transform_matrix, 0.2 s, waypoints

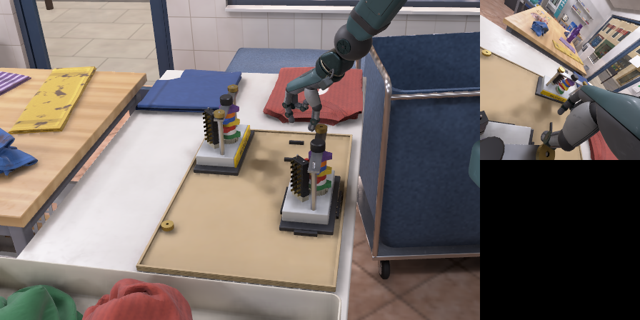R 258 -467 172, 0 0 -100, 36 -93 0, 27, tips 22 18 124, 15 78 125, 6 43 74. Base. Camera 932 546 805, -38 -77 -52, -88 48 -5
matrix: 0.933 0.359 0.000 0.258 0.359 -0.933 0.004 -0.467 0.001 -0.003 -1.000 0.172; gripper: 0.027; thumb: 0.022 0.018 0.124; index: 0.015 0.078 0.125; middle: 0.006 0.043 0.074
base: 0.000 0.000 0.000

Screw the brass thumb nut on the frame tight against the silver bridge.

matrix: 0.941 0.337 0.001 0.245 0.337 -0.941 0.004 -0.473 0.002 -0.003 -1.000 0.172; gripper: 0.023; thumb: 0.014 0.022 0.123; index: 0.015 0.077 0.125; middle: 0.006 0.043 0.073
